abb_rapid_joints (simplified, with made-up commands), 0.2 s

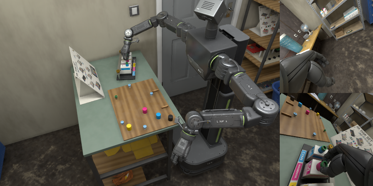R joints 86 86 -108 74 136 -54 -78, 441 -527 129, 0 0 -100, 71 71 0, 14, tips 12 24 104, 20 50 105, 5 52 105, -9 36 47, -18 35 43. L joints 99 90 -101 110 57 -68 62, 471 487 231, 0 0 -100, -82 -57 0, 39, tips 13 -13 105, 20 -65 106, 6 -65 105, -9 -34 56, -18 -33 50. Torso joints 760. Base. Camera 733 930 1127, -18 -70 -69, -95 31 -7
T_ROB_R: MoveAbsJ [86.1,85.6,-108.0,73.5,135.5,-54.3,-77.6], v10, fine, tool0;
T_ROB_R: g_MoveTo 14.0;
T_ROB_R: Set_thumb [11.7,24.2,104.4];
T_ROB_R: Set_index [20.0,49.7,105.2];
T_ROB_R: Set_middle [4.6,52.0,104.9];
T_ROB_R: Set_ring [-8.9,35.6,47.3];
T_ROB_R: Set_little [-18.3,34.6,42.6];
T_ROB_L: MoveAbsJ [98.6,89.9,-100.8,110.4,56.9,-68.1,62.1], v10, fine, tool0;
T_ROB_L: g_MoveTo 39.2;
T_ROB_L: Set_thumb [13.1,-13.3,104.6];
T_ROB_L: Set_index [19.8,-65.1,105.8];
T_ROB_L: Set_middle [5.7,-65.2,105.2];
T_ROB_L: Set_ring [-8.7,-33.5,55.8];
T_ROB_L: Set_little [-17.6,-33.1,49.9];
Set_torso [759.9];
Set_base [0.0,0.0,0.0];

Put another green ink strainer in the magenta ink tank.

T_ROB_R: MoveAbsJ [86.6,86.0,-107.7,73.9,134.9,-54.8,-77.0], v10, fine, tool0;
T_ROB_R: g_MoveTo 16.1;
T_ROB_R: Set_thumb [11.7,22.6,104.4];
T_ROB_R: Set_index [19.9,51.2,105.3];
T_ROB_R: Set_middle [4.6,52.6,104.9];
T_ROB_R: Set_ring [-9.0,35.9,47.3];
T_ROB_R: Set_little [-18.0,34.7,42.5];
T_ROB_L: g_MoveTo 39.5;
T_ROB_L: Set_thumb [13.2,-13.4,104.6];
T_ROB_L: Set_index [19.8,-64.9,105.8];
T_ROB_L: Set_middle [5.8,-65.9,105.4];
T_ROB_L: Set_ring [-8.7,-33.4,55.7];
T_ROB_L: Set_little [-18.0,-33.2,49.2];
Set_base [-0.1,0.0,0.0];
